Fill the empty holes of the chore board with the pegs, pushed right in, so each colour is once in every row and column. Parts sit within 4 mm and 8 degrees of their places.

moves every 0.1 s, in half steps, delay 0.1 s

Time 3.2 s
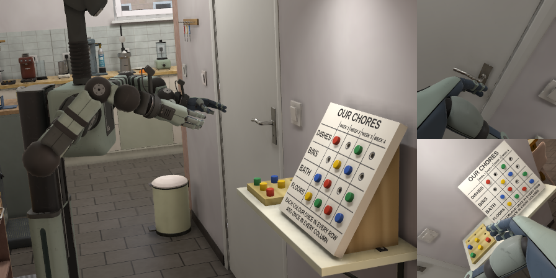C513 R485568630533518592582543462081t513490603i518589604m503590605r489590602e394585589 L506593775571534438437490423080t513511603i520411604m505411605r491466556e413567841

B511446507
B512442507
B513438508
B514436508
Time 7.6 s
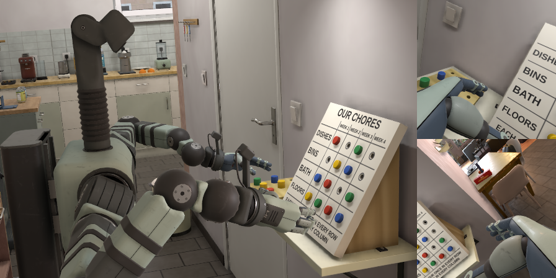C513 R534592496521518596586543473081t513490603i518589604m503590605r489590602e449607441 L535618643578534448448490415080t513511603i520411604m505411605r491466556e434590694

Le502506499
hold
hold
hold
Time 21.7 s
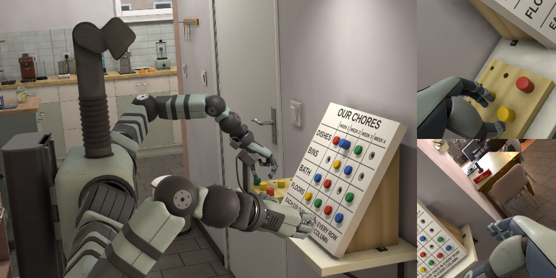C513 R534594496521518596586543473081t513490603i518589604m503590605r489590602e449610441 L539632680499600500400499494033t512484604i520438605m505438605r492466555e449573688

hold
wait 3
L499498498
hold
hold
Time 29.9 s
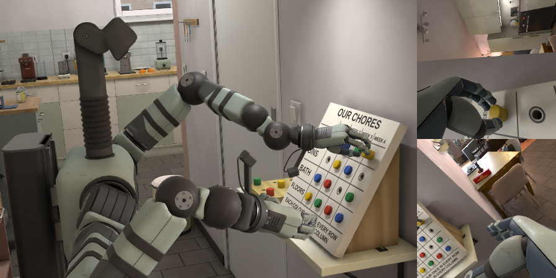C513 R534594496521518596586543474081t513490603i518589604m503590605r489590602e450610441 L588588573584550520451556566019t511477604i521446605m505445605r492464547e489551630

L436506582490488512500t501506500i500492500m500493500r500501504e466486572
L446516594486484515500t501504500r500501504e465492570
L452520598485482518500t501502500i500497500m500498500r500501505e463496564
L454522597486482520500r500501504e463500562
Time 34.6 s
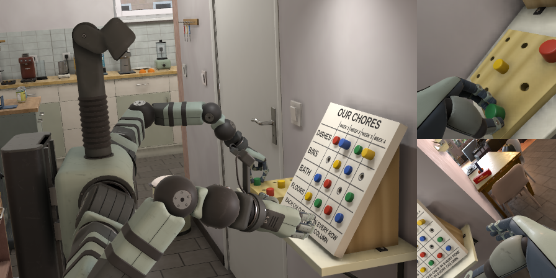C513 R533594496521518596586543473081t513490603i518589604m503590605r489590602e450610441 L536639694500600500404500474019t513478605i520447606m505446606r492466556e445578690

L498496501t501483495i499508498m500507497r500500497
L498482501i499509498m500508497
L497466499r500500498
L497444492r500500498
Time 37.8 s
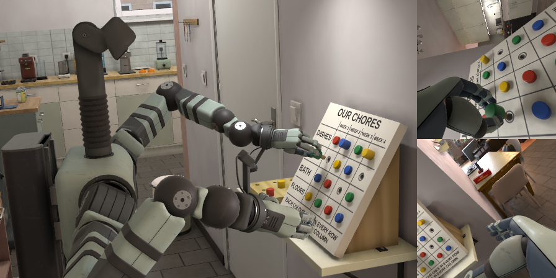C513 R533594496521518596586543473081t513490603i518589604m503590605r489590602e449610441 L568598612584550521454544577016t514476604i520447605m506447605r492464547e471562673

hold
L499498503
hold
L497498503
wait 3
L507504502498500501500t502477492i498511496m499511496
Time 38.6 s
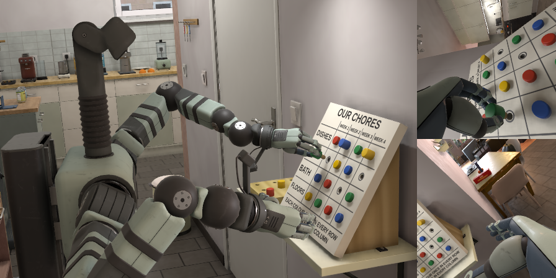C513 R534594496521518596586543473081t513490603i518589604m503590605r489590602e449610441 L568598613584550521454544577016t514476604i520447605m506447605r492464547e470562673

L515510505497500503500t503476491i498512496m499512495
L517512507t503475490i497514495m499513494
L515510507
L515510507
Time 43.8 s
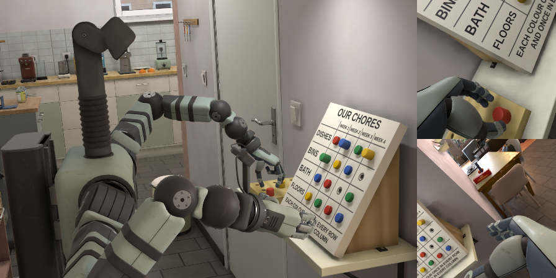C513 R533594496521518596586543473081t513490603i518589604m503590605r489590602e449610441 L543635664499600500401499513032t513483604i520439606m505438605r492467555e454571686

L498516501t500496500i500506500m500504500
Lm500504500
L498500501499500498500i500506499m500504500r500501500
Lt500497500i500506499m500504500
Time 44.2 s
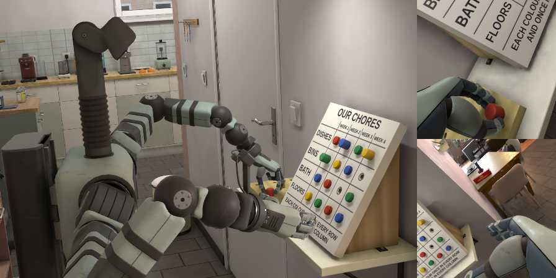C513 R534594496521518596586543473081t513490603i518589604m503590605r489590602e449610441 L543639664499600500401499513023t513479604i520445606m505442605r492466556e455572686

Lt500499500i500501500m500504500
Lt500501500m500504500
Li500499500m500505500
Lt500494499i500503499m500501499
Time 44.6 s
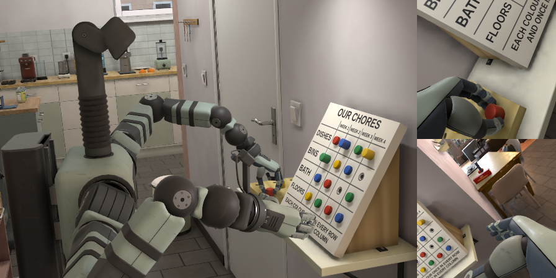C513 R533594496521518596586543473081t513490603i518589604m503590605r489590602e449610441 L543639664500600500401500513020t513479604i520447605m505446605r492467556e455573686

Lt501487497i499506498m500503498r500500498
L498496501t500490498i499504499m500501498
L498484501i499504499m500503498r500500497
L497466499t501490498i499505499m500505499
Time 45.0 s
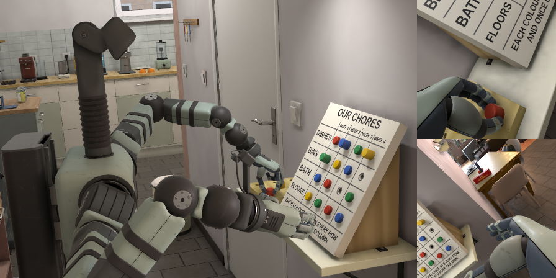C513 R534594496521518596586543473081t513490603i518589604m503590605r489590602e449610441 L543639664500600500401500513017t513477604i520447605m505446605r492467554e455573686

L498444494t501489497i499506498m500506498r500500498
L499430485501502497500t501488497i499507498r500500498
L507424455507506491500m500506498r500500498
L514430425511508483500r500500498e512466479
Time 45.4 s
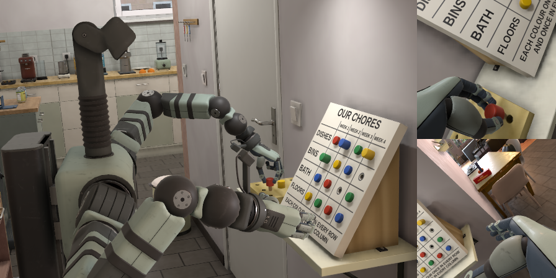C513 R534594496521518596586543473081t513490603i518589604m503590605r489590602e449610441 L543629663501600500401501514017t512477604i520448605m505447605r492467551e453568685

L517440405513510476500t502487497i499507498m500506498r500500498e517470477
L519450398513512472500r500499498
L521456397515514469500t502486496m500507497
L521462397516516469500r500499499
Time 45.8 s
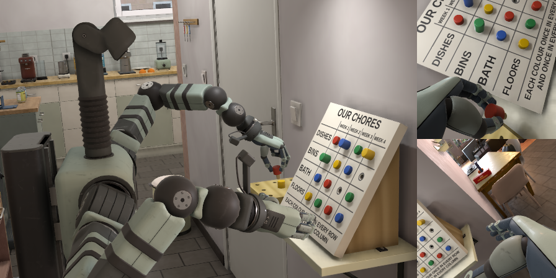C513 R534594496521518596586543473081t513490603i518589604m503590605r489590602e450610441 L548616645517598508403514521017t513477604i520448605m505447605r492466549e456561680

L519466400516516469500i499508498r500499499
L518470402516516469500
L519472404516514469500t501485495r500499499e546472450
L519474406516514469500
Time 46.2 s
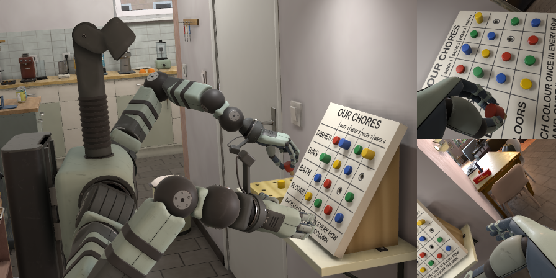C513 R534594496521518596586543473081t513490603i518589604m503590605r489590602e450610441 L553608624540590517412532535016t513477604i520448605m505447605r492465548e464553670

L523474403516516469500t502485495i498508497m500508497
L523476403516516467500i498509497
L524476402516514467500t502484495
L528476401516514469500e550494420
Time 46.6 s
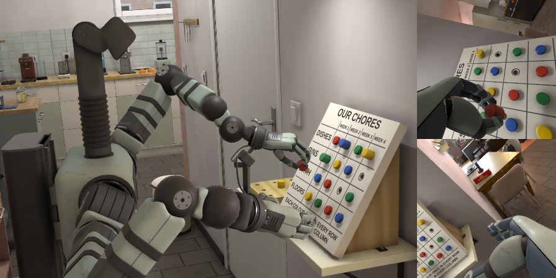C513 R534594496521518596586543473081t513490603i518589604m503590605r489590602e449610441 L559603603561576522426546549016t513477604i520448605m506447605r492464547e474548657

L534478399515514471500
L538482399514514474500
L546488409513512476500
L551496422510508480500
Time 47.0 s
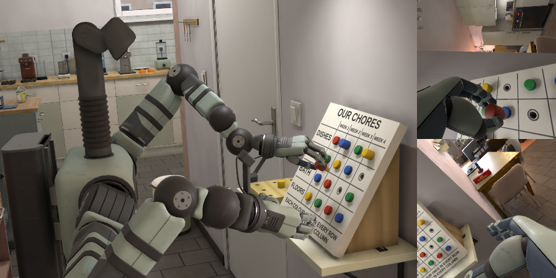C513 R534594496521518596586543473081t513490603i518589604m503590605r489590602e449610441 L567598581578558522442554561016t513477604i520448605m506447605r492464547e483547639

L549504453504504488500
L538512480
L521508499
L505500502500502500500
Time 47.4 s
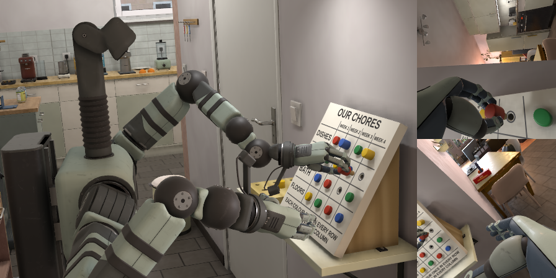C513 R534594496521518596586543473081t513490603i518589604m503590605r489590602e450610441 L578598569584550522450556566016t513477604i520448605m506447605r492464547e490551627

L497498503
hold
hold
hold
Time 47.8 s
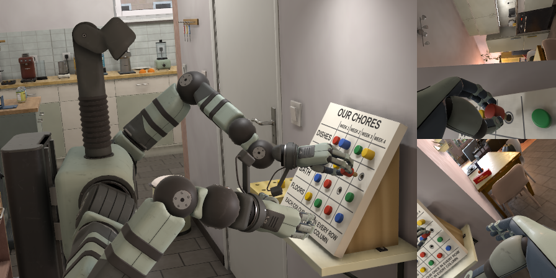C513 R533594496521518596586543473081t513490603i518589604m503590605r489590602e449610441 L579599569584550521450556566016t513477604i520448605m506447605r492464547e490551627

L498500505
hold
hold
hold
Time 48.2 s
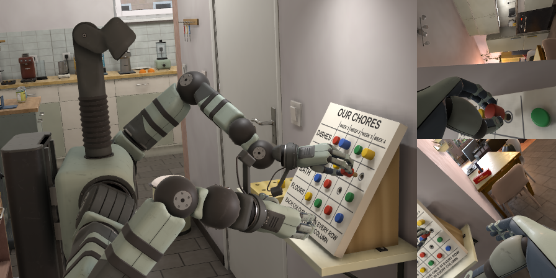C513 R534594496521518596586543473081t513490603i518589604m503590605r489590602e449610441 L579599570584550521450556566016t513477604i520448605m506447605r492464547e490551627

L508502504498502501500t503481494i498510496m499509496
L517504507496504501500t503476491i498512495m499511495
L520506508t503475491i498513495m499512495
L515508507498502501500e510516505
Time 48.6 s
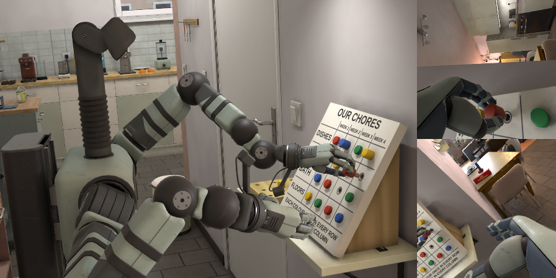C513 R533594496521518596586543473081t513490603i518589604m503590605r489590602e449610441 L581599570584551519451556566016t513477604i520448605m505447605r492464547e491552628

L515510507
L516510509
L520514510
L523516511
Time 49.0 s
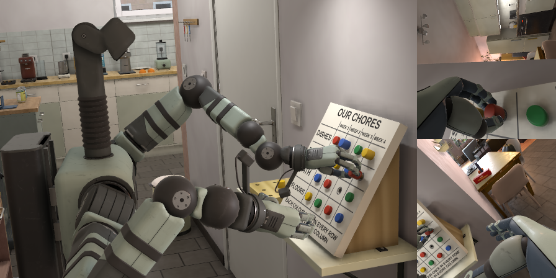C513 R533593496521518596586543473081t513490603i518589604m503590605r489590602e450610441 L584601571584551518451557566015t513476604i520449605m505448605r492464547e492554628

L518512508
hold
hold
hold
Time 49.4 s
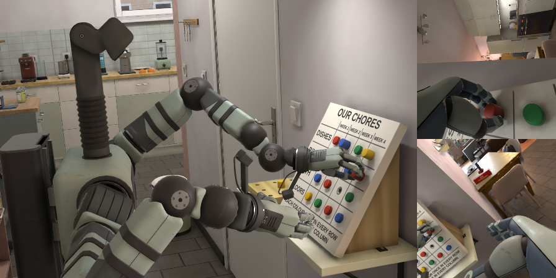C513 R533593496521518596586543473081t513490603i518589604m503590605r489590602e450610441 L586602571584551518452557566015t513476604i520449605m505448605r492464547e493555628

L506504506t501487496i499506498m500506498
L501500504t501500500i500500501m500501500
L497498503t500501500i500499500m500499500
L490496501
L474486499t500500499i500499499m500499500
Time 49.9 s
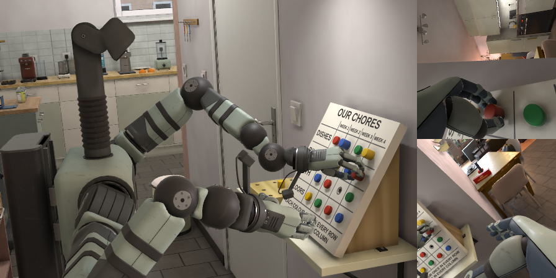C513 R534594496521518596586543474081t513490603i518589604m503590605r489590602e450610441 L586602571584551518451557566018t513478604i521448606m504447605r492464547e493555628

L456478503t500501500m500499500
L442476527498496505500t500505500i500495500m500495500
L435484557493492511500t500507500i500491500m500492500r500501504
L442494580490490514500t500505500i499492500r500502505e466484572
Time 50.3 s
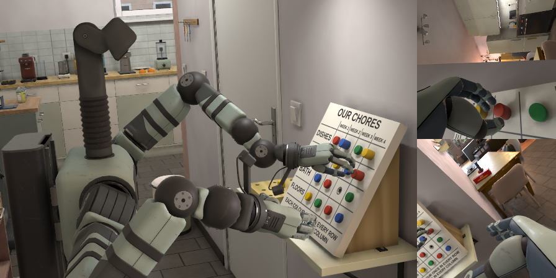C513 R534594496521518596586543474081t513490603i518589604m503590605r489590602e450610441 L579599573583552519449556565022t513480604i521446605m504444605r492464547e489551631

L448504593487486517500m501496500r500502506
L455510599487484522500r500501505
L457510598485484524500
L460512601485482524500
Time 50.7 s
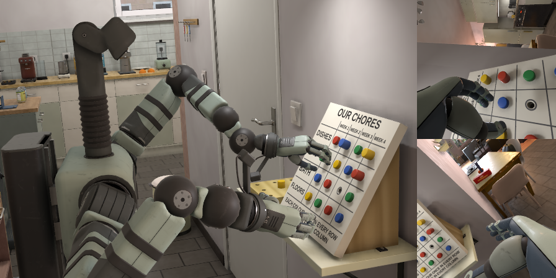C513 R534594496521518596586543474081t513490603i518589604m503590605r489590602e449610441 L567600591574564521437554555034t513485604i520438605m505437605r492467554e480548647

L462512601483480525500t500499500
L464514602484480527500e451516566
L468516601484482527500
L473518601484482527500
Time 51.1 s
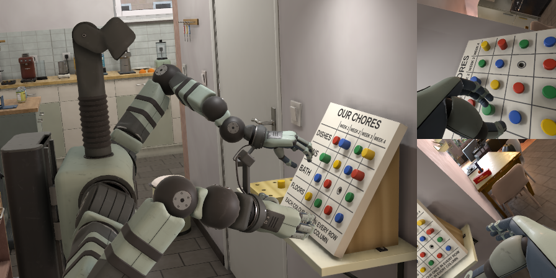C513 R533594496521518596586543474081t513490603i518589604m503590605r489590602e449610441 L559603612557579521421547540034t513484604i520438605m505437605r492466555e470549662

L474518601482480528500
L478520599482480528500
L481524602483480525500
L486526605483480525500
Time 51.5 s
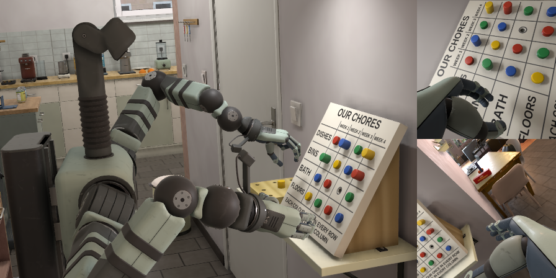C513 R533594496521518596586543474081t513490603i518589604m503590605r489590602e450610441 L553608633537591517408533522034t513484604i520438605m505437605r492466555e460554673

L489528606483482525500
L495532604485482524500
L499536604485482524500e502528516
L505540602487484522500
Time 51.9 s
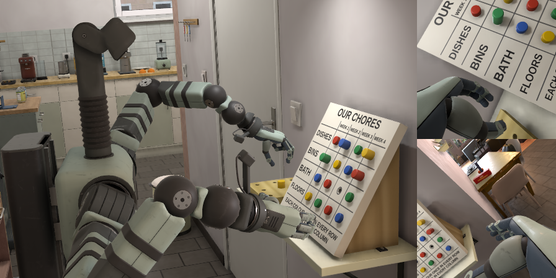C513 R533594496521518596586543473081t513490603i518589604m503590605r489590602e450610441 L550614655518598510402517506034t513484604i520438605m505437605r492466555e455560680

L510544598488486519500
L515548588491488516500
L516552575494492513500
L512548551496496506500
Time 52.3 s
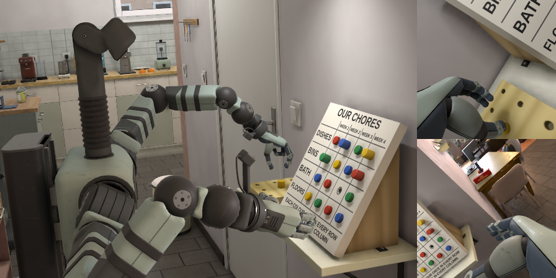C513 R534594496521518596586543473081t513490603i518589604m503590605r489590602e450610441 L552624676502600501400502495034t513484604i520438605m505437605r492466555e458565681

L508538527
L501520510
hold
hold
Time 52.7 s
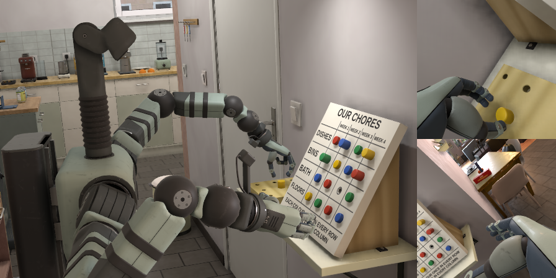C513 R534594496521518596586543473081t513490603i518589604m503590605r489590602e450610441 L554632683500600499400499493034t513484604i520438605m505437605r492466555e462568681

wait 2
L498498501
hold
L497498499
hold
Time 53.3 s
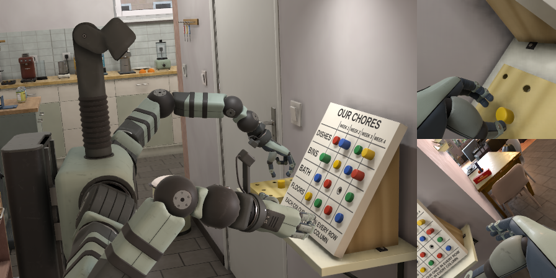C513 R534594496521518596586543473081t513490603i518589604m503590605r489590602e450610441 L554632683500600500400500493034t513484604i520438605m505437605r492466555e462568681

hold
hold
L498512501i500499500
L498526501503500501500t500496499i500501500m500502499
L498532501t499499500i500500501m500501500
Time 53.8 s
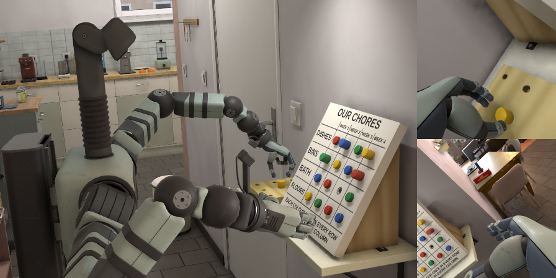C513 R533594496521518596586543473081t513490603i518589604m503590605r489590602e450610441 L554633683500600500400500493034t513484604i520437605m505437605r492466555e462569681

L500528500t499497500i500504500m500504500
L498516501t500497501m500504501
Li500505500m500505500
Lt500497500i500504500m500505500
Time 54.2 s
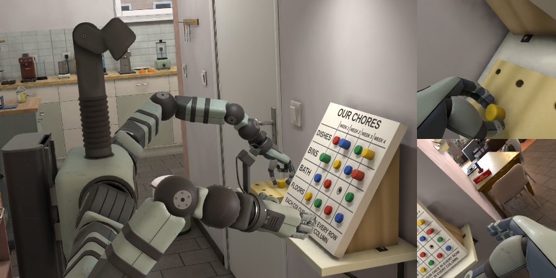C513 R534594496521518596586543473081t513490603i518589604m503590605r489590602e450610441 L554639683499600501400499493027t513481604i520440605m505441605r492466555e463571682

Lt500496500i500504500m500505500
Lt500496500i500505500m500505500
L498500501t500501500i500504500m500501500
Li500505500
